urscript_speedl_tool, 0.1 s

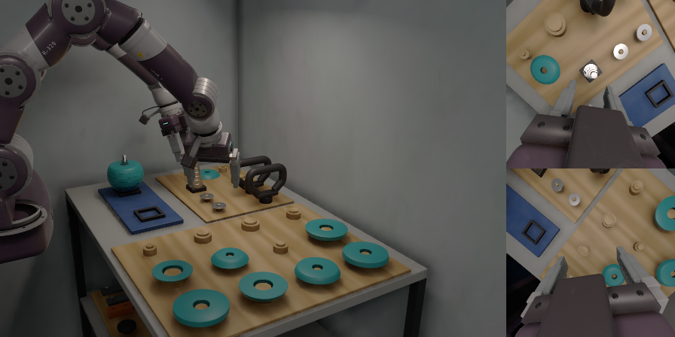R -86 405 1071, 7 91 41, 99 0 -17, 94. L -197 461 1425, 29 95 -10, -32 0 -95, 54. Base. Camera 579, 0 33 94, 100 -1 0

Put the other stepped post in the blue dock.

speedl(in_tool([0.000, 0.000, 0.000, 0.00, 0.00, 0.00]), a=5) # right
rq_move(0) # right
speedl(in_tool([0.000, 0.000, 0.000, 0.00, 0.00, 0.00]), a=5) # left
rq_move(109) # left
set_base([0.000, 0.000, 0.00])
